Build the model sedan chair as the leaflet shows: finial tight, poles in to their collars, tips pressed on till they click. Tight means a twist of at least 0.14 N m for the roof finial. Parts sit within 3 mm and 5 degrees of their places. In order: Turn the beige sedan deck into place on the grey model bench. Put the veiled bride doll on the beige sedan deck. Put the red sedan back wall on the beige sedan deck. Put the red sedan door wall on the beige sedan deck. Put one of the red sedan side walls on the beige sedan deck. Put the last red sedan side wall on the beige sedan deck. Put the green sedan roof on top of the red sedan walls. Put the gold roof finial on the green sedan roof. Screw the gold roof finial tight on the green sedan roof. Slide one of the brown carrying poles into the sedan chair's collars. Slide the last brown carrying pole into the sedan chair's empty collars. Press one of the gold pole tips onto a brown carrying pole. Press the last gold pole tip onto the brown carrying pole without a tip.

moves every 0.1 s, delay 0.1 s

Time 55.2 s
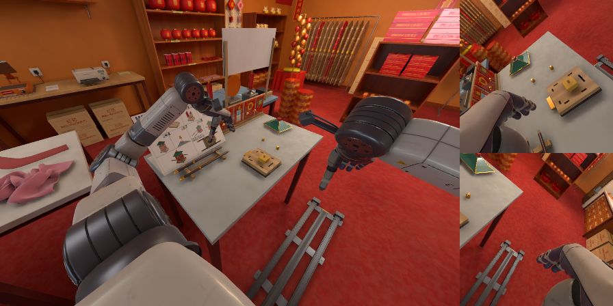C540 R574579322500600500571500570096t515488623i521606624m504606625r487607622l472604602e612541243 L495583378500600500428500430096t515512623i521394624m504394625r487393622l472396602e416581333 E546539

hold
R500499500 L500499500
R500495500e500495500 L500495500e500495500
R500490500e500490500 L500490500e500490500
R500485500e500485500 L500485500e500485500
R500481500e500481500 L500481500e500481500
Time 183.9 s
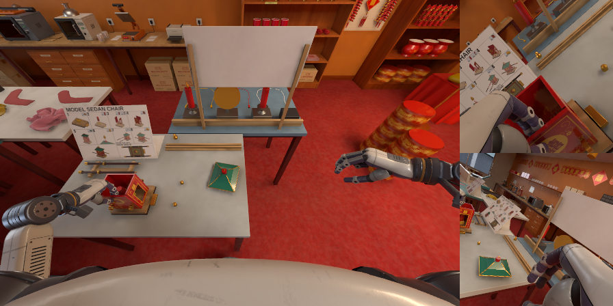C551 R591602310453587510436458564023t514528625i524566626m506566625r490540566l479539559e631595215 L388644307502600509491509401004t515466624i524445626m507447626r490458558l478459552e407620205 E500551

Lt500511500i500489500m500486500r500500502l500502502
Lt500506500m500488500r500500504l501502503
Lt500502500m500492500l500501506
Lr500500503
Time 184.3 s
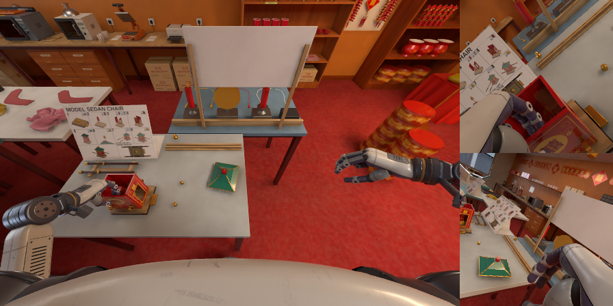C551 R591602310453587510436458564023t514528625i524566626m506566625r490540566l479539559e631595215 L389644307502600509491509401024t515474624i523435626m507435626r490458561l479461555e407620205 E500551

Lr500500502l500500503
Lr500500502
Lr500500502l501500501
hold
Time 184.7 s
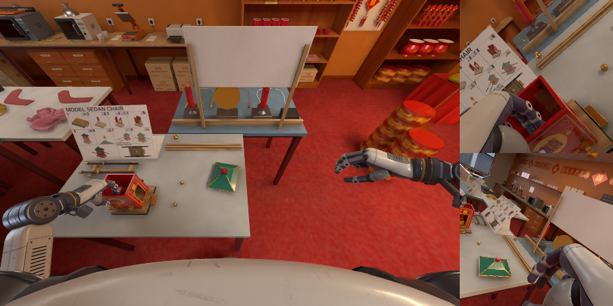C551 R591602310453588510435458564023t514528625i524566626m506566625r490540566l479539559e631595215 L389644307502600509491509401023t515472624i524434626m507434626r490458564l478461559e407620205 E500551

Lr500501501
Lr500501501
hold
L500491499t500511500i500489500m500489500r500501501
L500474498
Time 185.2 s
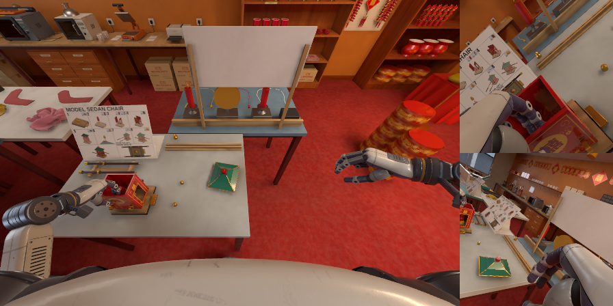C551 R591602310453588510435458564023t514528625i524566626m506566625r490540566l479539559e631595215 L389644307502600509491509401024t515472624i524434626m507434626r490459565l479461559e407620205 E500551

L503464499500501500500e488495506
L510467502500503500500
L522477507499507500500
L534485513499511500500
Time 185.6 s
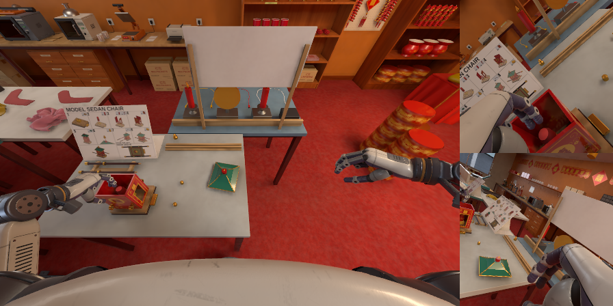C551 R591602310453588510435458564023t514528625i524566626m506566625r490540566l479539559e631595215 L392631308502600509487509401045t515483624i524423626m507423626r490460566l479461559e402618208 E500551

L546491519499514500500
L555496523499517500500
L561499526499519500500
L563500527499520501500e493503543
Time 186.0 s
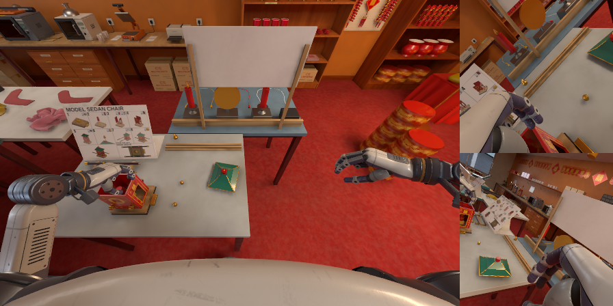C551 R591602310453588510435458564023t514528625i524566626m506566625r490540566l479539559e631595215 L409629315503600507470507405045t515483624i524423626m507423626r490460566l479461559e398618214 E500551

L563500527499520501500e498505548
L563500526499520500500e503506552
L563500526499519500500e508506554
L563501527499519500500e515506555
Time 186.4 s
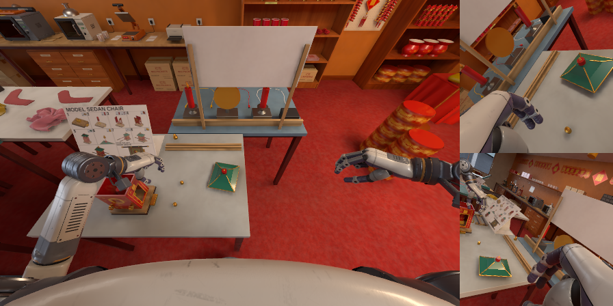C551 R591602310453588510435458564023t514528625i524566626m506566625r490540566l479539559e631595215 L433629325503600504446505416045t515483624i524423626m507423626r490460566l479461559e396619232 E500551

L563504527499520500500e522506554
L562508526499520500500e527506551
L561512525499519501500e531505547
L560517525500519501500e534504543
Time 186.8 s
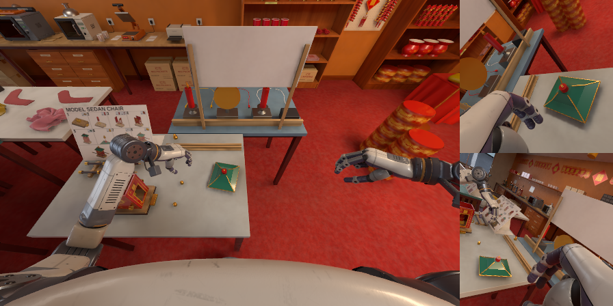C551 R591602310453588510435458564023t514528625i524566626m506566625r490540566l479539559e631595215 L457631336503600501426503433045t515483624i524423626m507423626r490460566l479461559e404621254 E500551

L559523525500520501500e536502538
L557528524500520500500e537501534
L554531522500519500500
L549534520500517500500
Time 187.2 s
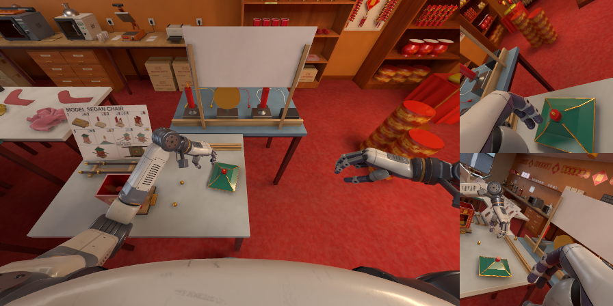C551 R591602310453588510435458564023t514528625i524566626m506566625r490540566l479539559e631595215 L479640345501600500411501455045t515483624i524423626m507423626r490460566l479461559e417622270 E500551

L540532517500514501500
L530529512501510500500
L518522507501506500500
L509516503
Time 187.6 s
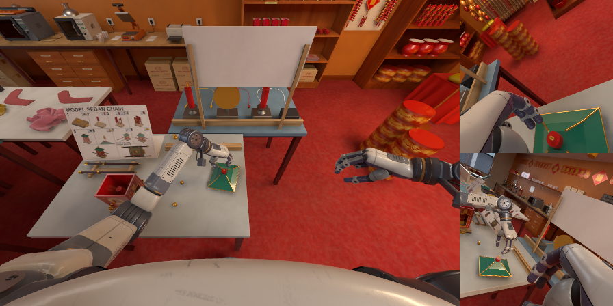C551 R591602310453588510435458564023t514528625i524566626m506566625r490540566l479539559e631595215 L494652351500600500404500471045t515483624i524423626m507423626r490460566l479461559e429621279 E500551

L502508502
hold
L500501500500501500500
hold
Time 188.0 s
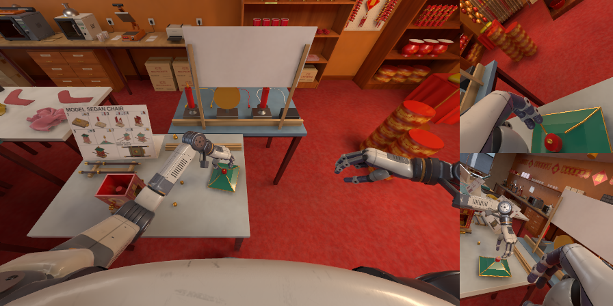C551 R591602310453588510435458564023t514528625i524566626m506566625r490540566l479539559e631595215 L495655352500600500404500472045t515483624i524423626m507423626r490460566l479461559e431621279 E500551

hold
L500509500
L501518499
L501522499
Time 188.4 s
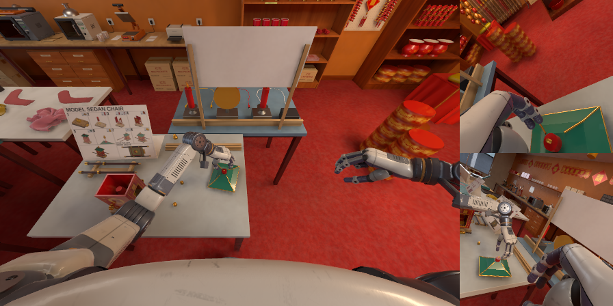C551 R591602310453587510436458564023t514528625i524566626m506566625r490540566l479539559e631595215 L495658352500600500404500473045t515483624i524423626m507423626r490460566l479461559e431622279 E500551

L501518500
L500513500
L500508499
hold
